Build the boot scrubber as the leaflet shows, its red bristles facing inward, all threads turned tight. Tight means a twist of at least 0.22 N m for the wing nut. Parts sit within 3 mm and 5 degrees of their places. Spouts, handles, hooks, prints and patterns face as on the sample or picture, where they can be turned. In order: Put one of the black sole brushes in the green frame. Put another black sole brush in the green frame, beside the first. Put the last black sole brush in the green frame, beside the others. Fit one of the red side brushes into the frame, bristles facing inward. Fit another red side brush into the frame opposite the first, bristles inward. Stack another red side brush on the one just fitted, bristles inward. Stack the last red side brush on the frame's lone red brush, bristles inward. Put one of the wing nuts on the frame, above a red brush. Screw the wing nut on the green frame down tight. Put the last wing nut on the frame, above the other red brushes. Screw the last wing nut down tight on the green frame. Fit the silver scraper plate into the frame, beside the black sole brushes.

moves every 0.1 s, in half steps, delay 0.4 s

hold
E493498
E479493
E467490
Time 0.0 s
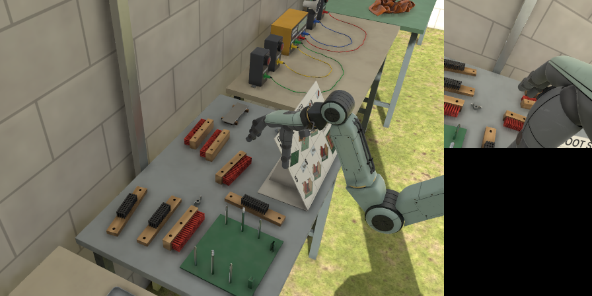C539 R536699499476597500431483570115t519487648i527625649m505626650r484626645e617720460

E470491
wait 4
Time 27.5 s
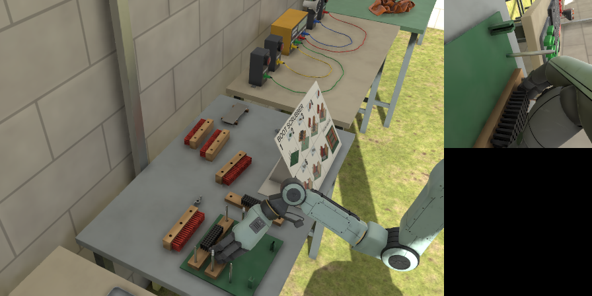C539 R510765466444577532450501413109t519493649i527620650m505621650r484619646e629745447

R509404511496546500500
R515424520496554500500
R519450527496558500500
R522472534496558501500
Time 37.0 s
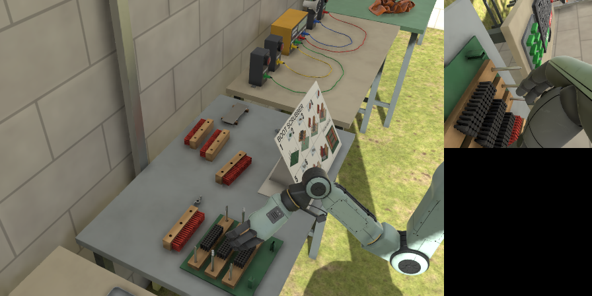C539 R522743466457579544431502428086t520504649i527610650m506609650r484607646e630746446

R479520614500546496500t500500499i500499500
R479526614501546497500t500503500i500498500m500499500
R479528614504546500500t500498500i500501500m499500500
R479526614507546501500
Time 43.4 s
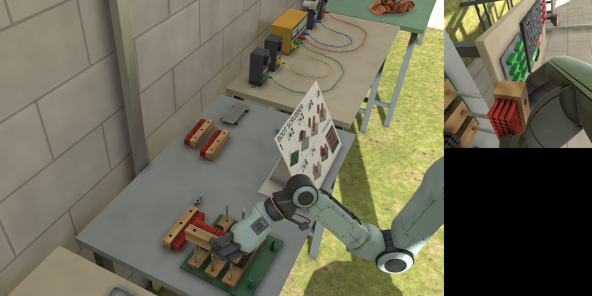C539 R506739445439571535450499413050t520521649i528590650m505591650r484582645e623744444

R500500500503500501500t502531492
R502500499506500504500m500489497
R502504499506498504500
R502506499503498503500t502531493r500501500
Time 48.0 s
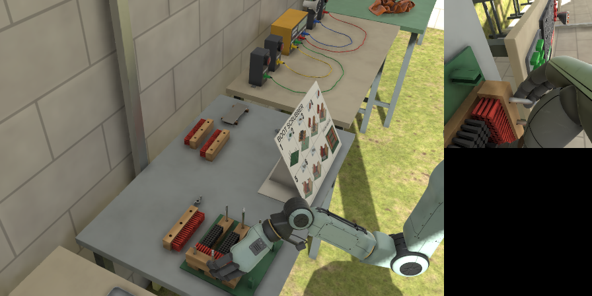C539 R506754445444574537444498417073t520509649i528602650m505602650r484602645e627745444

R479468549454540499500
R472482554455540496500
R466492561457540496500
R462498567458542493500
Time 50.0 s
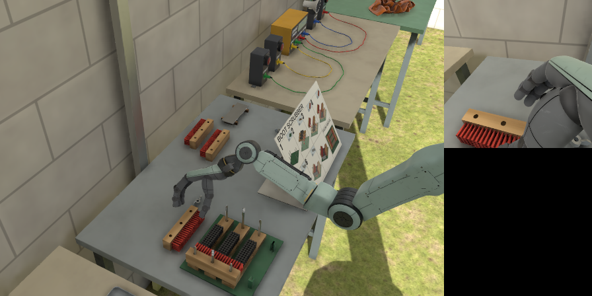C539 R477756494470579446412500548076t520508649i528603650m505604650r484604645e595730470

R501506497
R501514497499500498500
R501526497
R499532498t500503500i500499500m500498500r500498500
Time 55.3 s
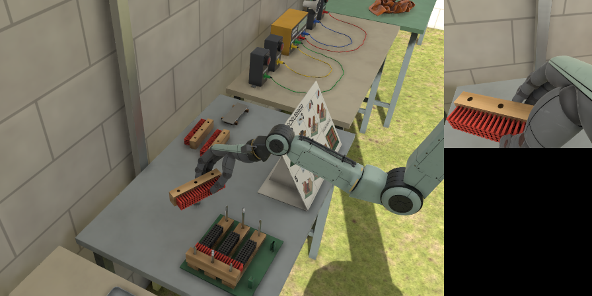C539 R495722489447580471447496585050t519522649i527591650m505591650r483591645e624695449

R556512479500550500500
R556518479497552499500
R554522478497554499500
R550528480496552501500
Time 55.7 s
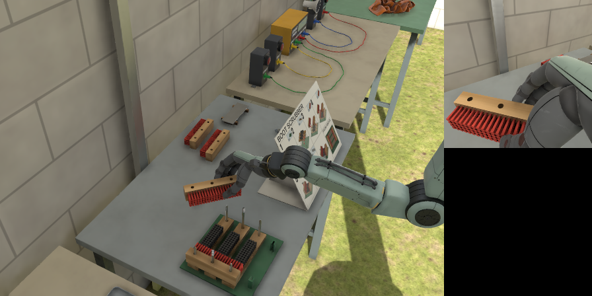C539 R507724486440580492480494598050t519522649i527591650m505591650r483591645e635697444

R540532482495546504500
R529532486494538502500
R518530491496530501500
R509524494496522501500
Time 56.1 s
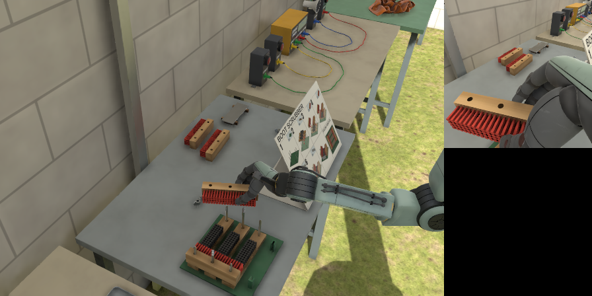C539 R520728482441580516520496598050t519522649i527591650m505591650r483591645e636697442

R503518497498512501500
R501510497
R502504499499500498500
hold
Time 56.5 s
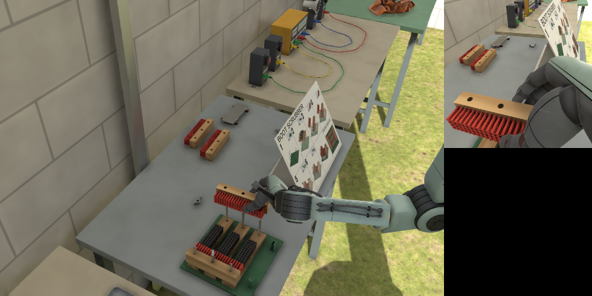C539 R526735480445578529546500589050t519522649i527591650m505591650r483591645e631697441

hold
hold
R499500498501500502500
R499502498501498504500
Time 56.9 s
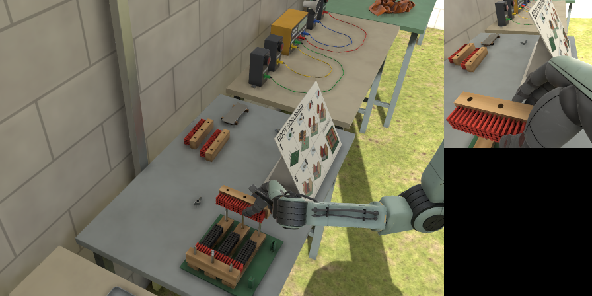C539 R526737480446579530549500587050t519522649i527591650m505591650r483591645e630697441

R499504498
R500506500503498501500
R500508500
R500510500
R500510500
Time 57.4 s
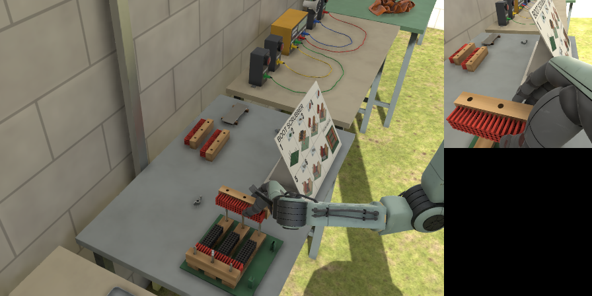C539 R526737480445578530548500588050t519522649i527591650m505591650r483591645e631697441

R500510500
R500508500
R500508500
R500510500
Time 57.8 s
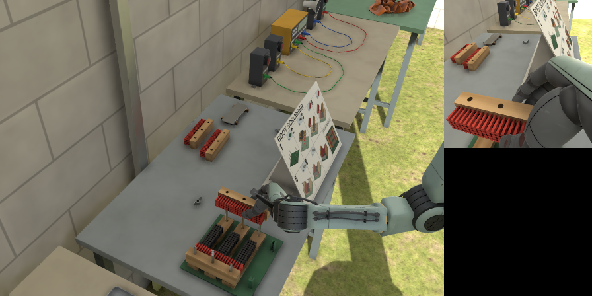C539 R525739480445578530547499588050t519522649i527591650m505591650r483591645e631697441

R502510499
R502508499
R500508500
R500510500
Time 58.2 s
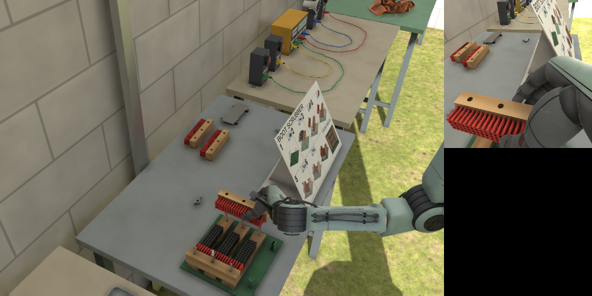C539 R525742480445578530547499588050t519522649i527591650m505591650r483591645e631697441

R501510502
R501506502
R502502499
hold
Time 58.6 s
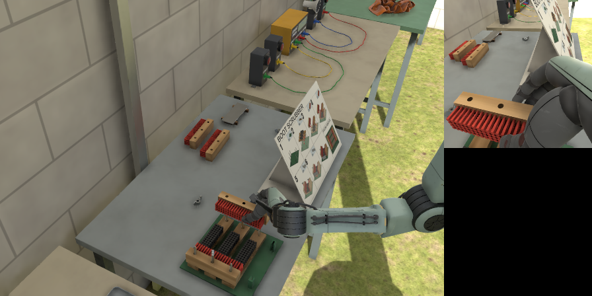C539 R525744480445578530547500588050t519522649i527591650m505591650r483591645e631697441

hold
hold
R500508500
R500520500
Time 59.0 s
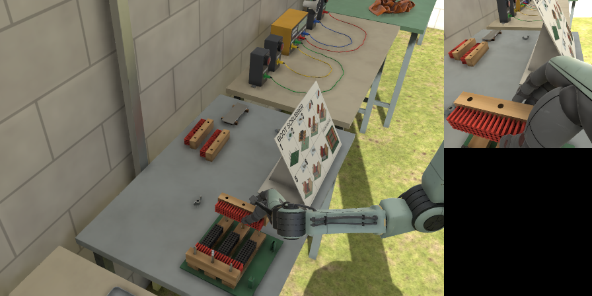C539 R525745480445578530547499588050t519522649i527591650m505591650r483591645e631697441

R500536500
R500546500
R500550500
R500548500t500522496i500488498m500494499r500497500
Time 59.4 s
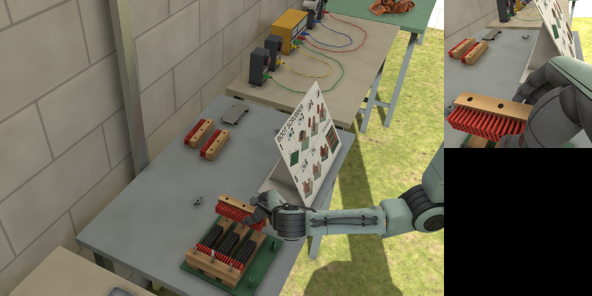C539 R526748480445578530548499588050t519522649i527591650m505591650r483591645e631697441

R502538499t500508499i500496499m500498499r500499500
R502526499t500499500i500501500m500501500r500501500
R500512500
Ri500501500m500501500r500501500
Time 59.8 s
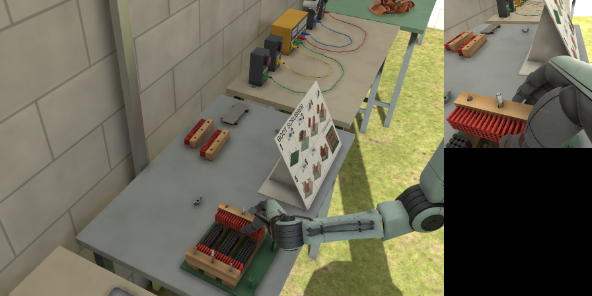C539 R525759480445578530547499588050t519522649i527591650m505591650r483591645e628696441

Rt500500499i500501500m500501500r500501500
Rt500498500i500503500m500503500r500503500
Rt500493500i500507500m500506500r500506500
Rt500493500m500507500r500507500
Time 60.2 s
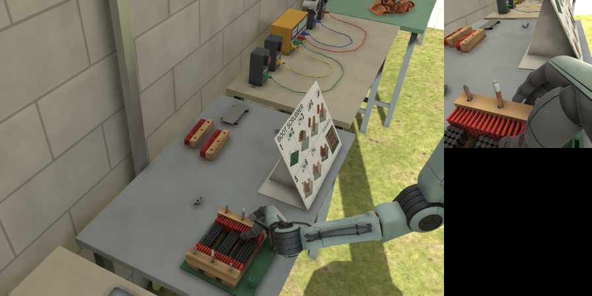C539 R525762480444577530547499588054t519519649i527593650m505593650r483592646e628696441

Rt500496500i500503500m500504500r500504500
R500498500m500501500
R500486500
R500470500r501501500
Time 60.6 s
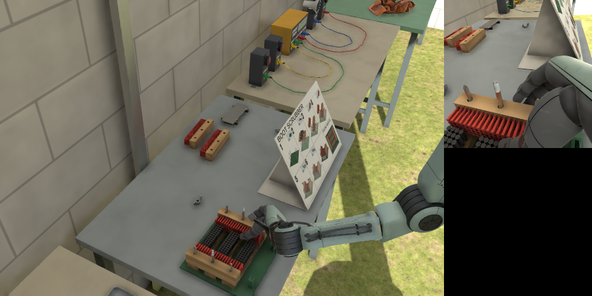C539 R525762480445577530547499588065t519514649i527599650m505598650r483598646e628696441

R500442504499492496500
R496418512498482490500
R489408522500472485500
R479406528501466482500
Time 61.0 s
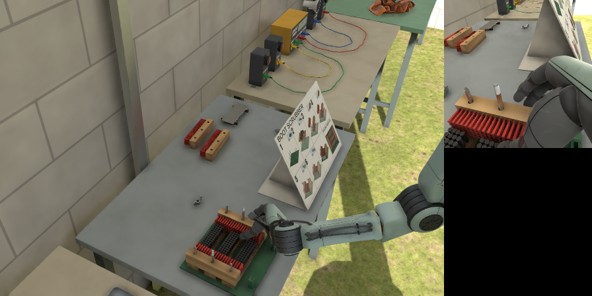C539 R525759480445578530547499588067t519513649i527599650m505599650r483599646e629696441

R463418526503460481500
R444432522504456479500
R422452514509452479500
R400472504510450481500
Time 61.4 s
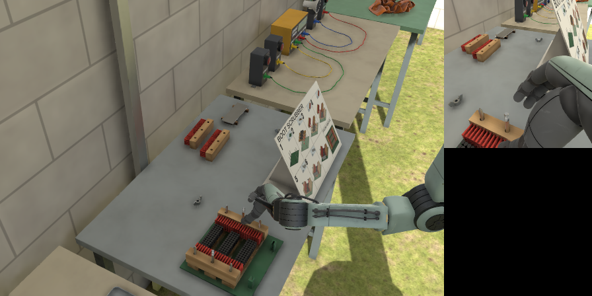C539 R523739484449584519529496596067t519513649i527599650m505599650r484600646e633697442

R390492495508450484500
R387506487510454487500
R392510483511458489500
R400508482510460492500
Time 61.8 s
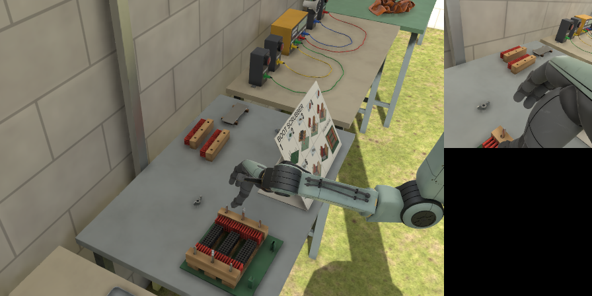C539 R507729486458591506492490599067t519513649i527599650m505599650r484600646e622695444

R421504486509466494500
R449500492505478496500
R474498495502488499500
R493498499502494499500
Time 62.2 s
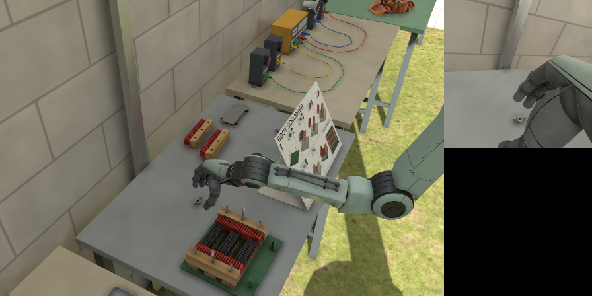C539 R483730483466594500458485590067t519513649i527599650m505599650r484600646e604690447

hold
hold
R499502498
B500500497
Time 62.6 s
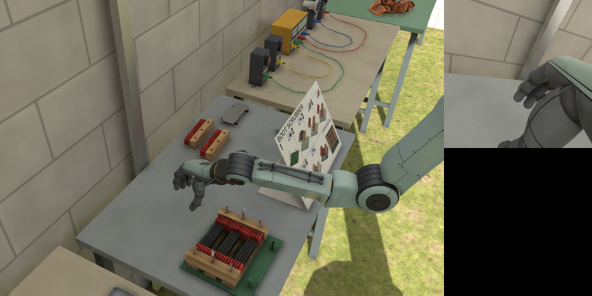C539 R476730482469595499448483584067t519513649i527599650m505599650r484600646e598687448

B500500489
B500500477
R502500504 B500500465
B500500456
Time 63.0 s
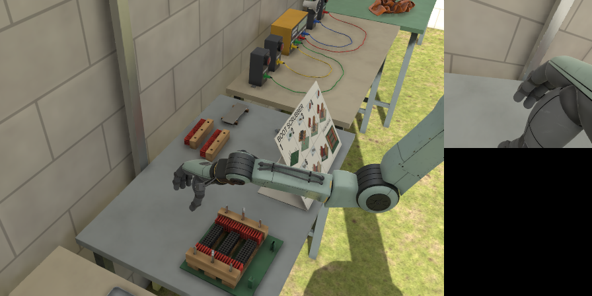C539 R476730482469595499448483584067t519513649i527599650m505599650r484600646e599687448

R502500504 B500500449
B500500444
B500500441
B500500441
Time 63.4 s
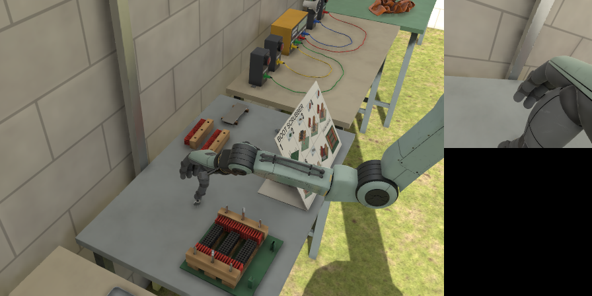C539 R482730501469595503456483588067t519513649i527599650m505599650r484600646e600687454

R501500502 B500500443
B500500448
B500500456
R499498499 B500500465
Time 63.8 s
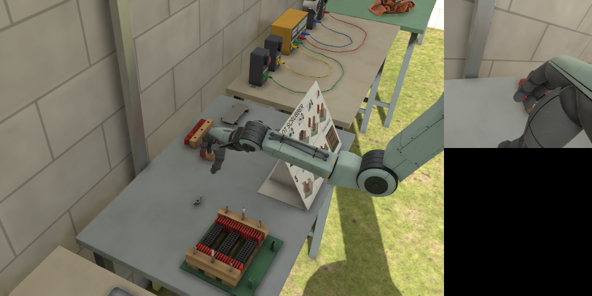C539 R497730532470595508473483595067t519513649i527599650m505599650r484600646e605687465

R497498497 B500500475
B500500487
R498500496 B502500497
B509500501
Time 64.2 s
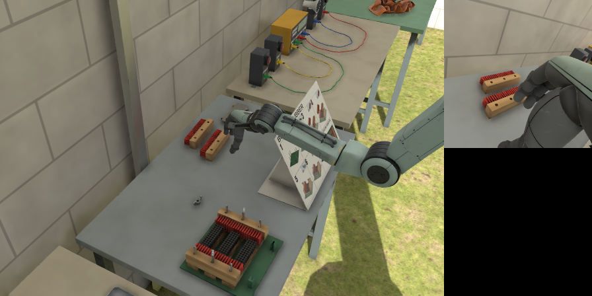C539 R513730554471595512487484598067t519513649i527599650m505599650r484600646e611687472

B520500501
B530500500
B539500500
B546500500
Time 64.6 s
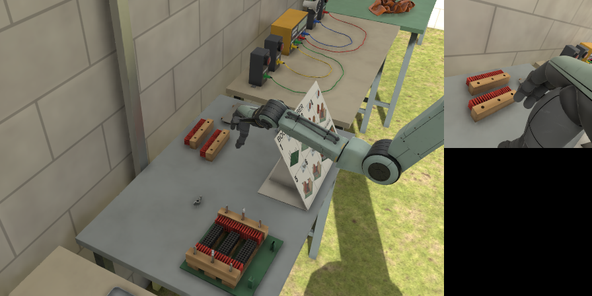C539 R515729557471595513489483598067t519513649i527599650m505599650r484600646e611687474

R497502503 B552500501
B555500501
B557500500
B557500500
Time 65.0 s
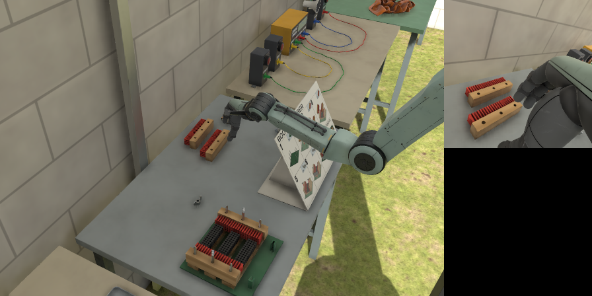C539 R505730572471595513489483598067t519513649i527599650m505599650r484600646e601687488

B556500500
B552500500
B547500500
B540500500
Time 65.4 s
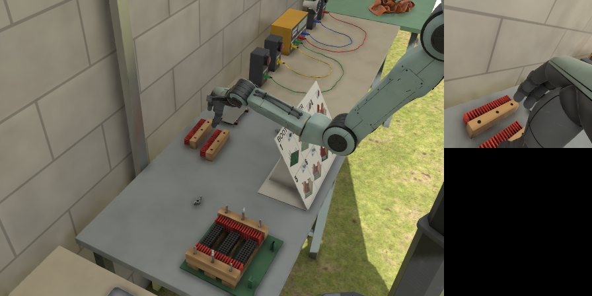C539 R490730592471595513489483598067t519513649i527599650m505599650r484600646e586687509

B532500500
B523500500
B512500500
hold
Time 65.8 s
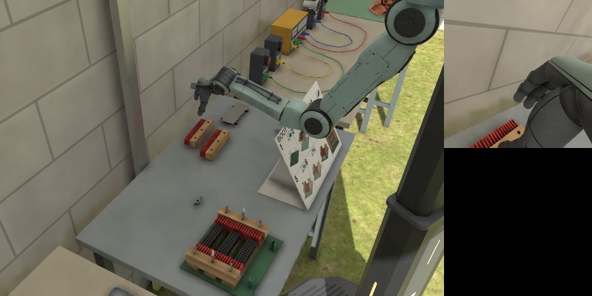C539 R478730610471595513489484598067t519513649i527599650m505599650r484600646e574687526

hold
hold
hold
hold
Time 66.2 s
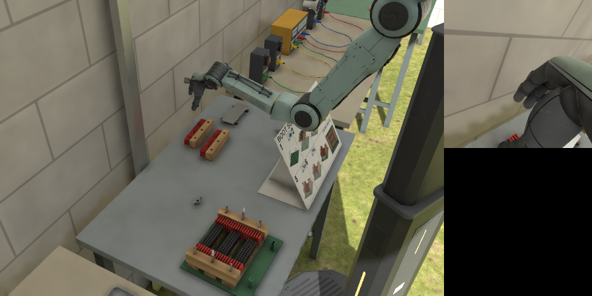C539 R474730615471595513489484598067t519513649i527599650m505599650r484600646e571687531

hold
hold
hold
hold
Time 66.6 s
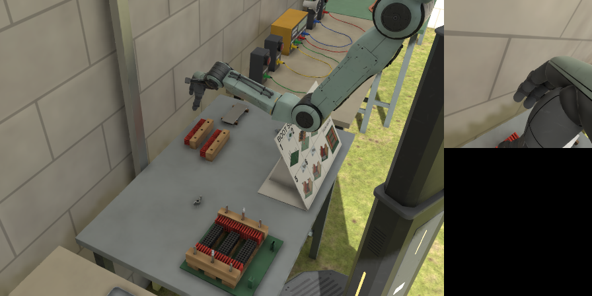C539 R475730615471595513489483598067t519513649i527599650m505599650r484600646e571687531

hold
E507500
E529500
E557500
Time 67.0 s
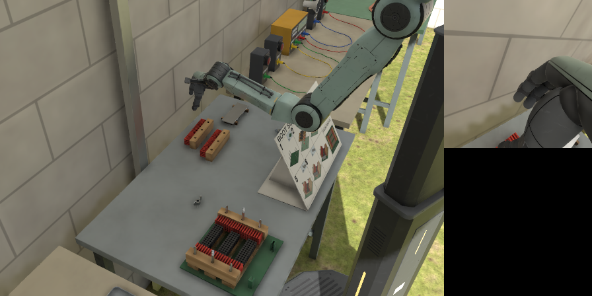C539 R475730614471595513489483598067t519513649i527599650m505599650r484600646e571687531

E578500
E578500
E556500
hold
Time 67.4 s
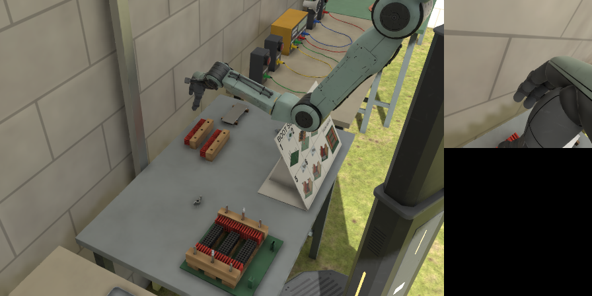C539 R475730615471595513489483598067t519513649i527599650m505599650r484600646e571687531

hold
hold
hold
hold
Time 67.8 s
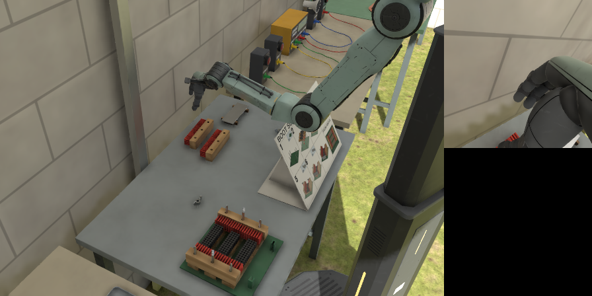C539 R475730615471595513489483598067t519513649i527599650m505599650r484600646e571687531

hold
R501504502499492498500
R503512501500482496500
R505522502500470491500
R506530504501458488500
R507534506501452488500
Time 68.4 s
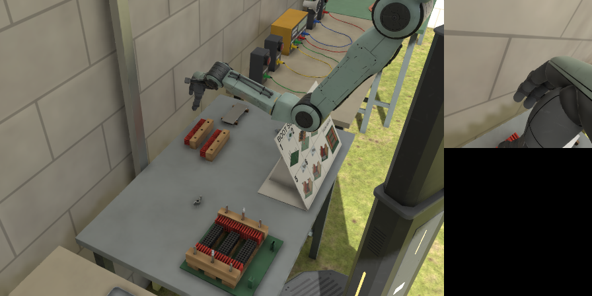C539 R475730615471595513488483598067t519513649i527599650m505599650r484600646e571687531

R507536506504452489500
R506536504504454489500
R507538501503454488500
R506538504503454488500
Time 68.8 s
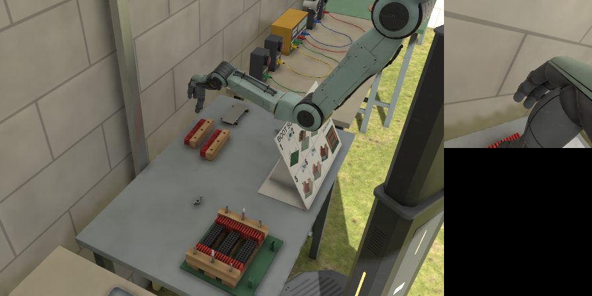C539 R476735615476597506461485591067t519513649i527599650m505599650r484600646e574687534

R504544503501454484500
R500550500499456478500
R497548499500464482500
R497542499503470488500
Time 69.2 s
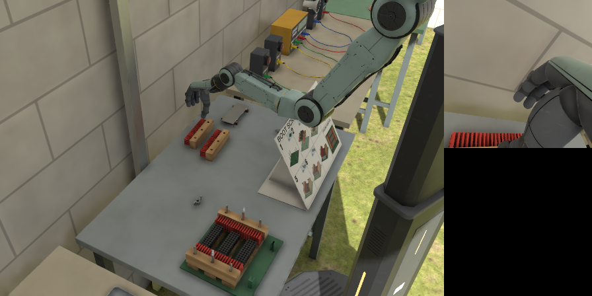C539 R478744615484599502430488571067t519513649i527599650m505599650r484600646e574686539

R501532497501482493500
R502520499501494497500
R500512500
R500504500
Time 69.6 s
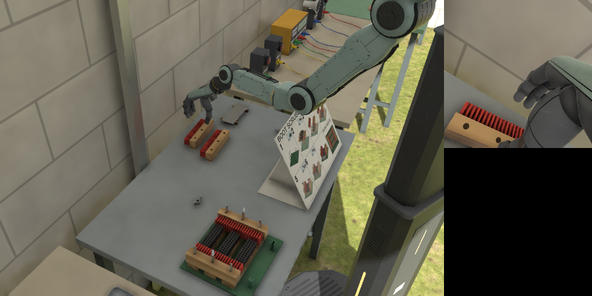C539 R478755615498600499411499546067t519513649i527599650m505599650r484600646e567679548

hold
hold
R502508499
R502516499
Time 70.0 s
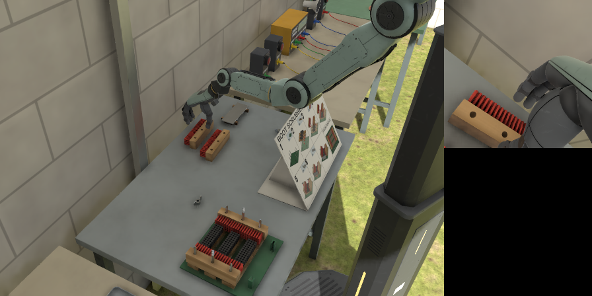C539 R478759615500600500409500541067t519513649i527599650m505599650r484600646e566678549

R502524499
R502530499t500502500i500499500m500498500r500498500
R499534498t500506500i500495500m500495500r500495500
R500532500t500509500i500492500m500492500r500492500
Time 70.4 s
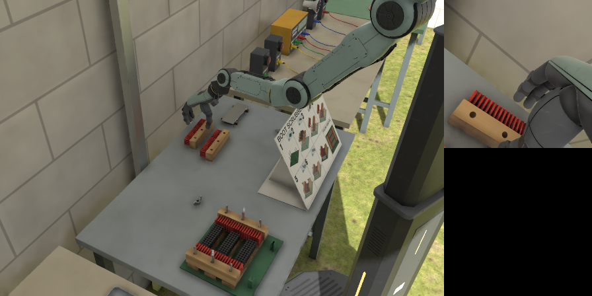C539 R478760615500600500409500541067t519513649i527599650m505599650r484600646e566678549

R500524500t500510500i500490500m500490500r500490500
R500516500t501509499i500495499m500497499r500494500
Rt502523496i499489498m500496499
Rt503539489i499482495m501493497r500495499
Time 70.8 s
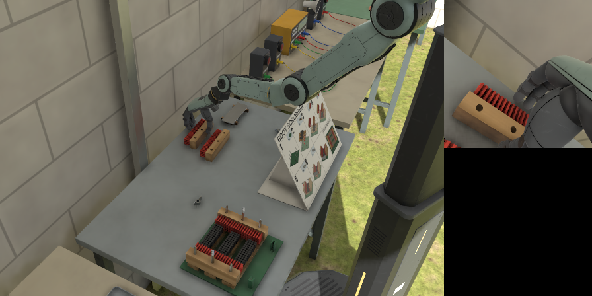C539 R478767615500600500409500541061t519516649i527596650m505596650r484597646e563675552

R502504499t503541488i499479495m501490497r500494499
Rt503542487i500475494m501486497
Ri500474494
R501496497
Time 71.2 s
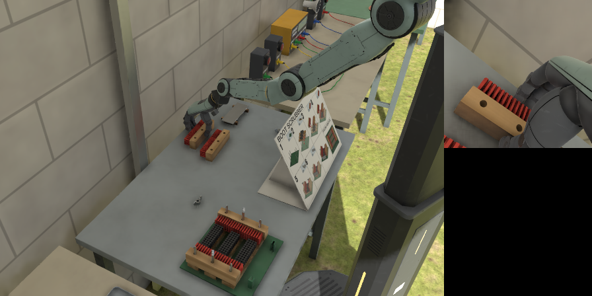C539 R478769615500600500409500541051t520522648i527592650m505592649r484591646e562673553

R501484497t502540488i500475495m500487497r500494499
R499462498501496502500t502538488i500477495m500488497
R499440494501492502500t501534491i500480496m500490498r500495499
R503432479502484504500t500530492i500482497m500491498
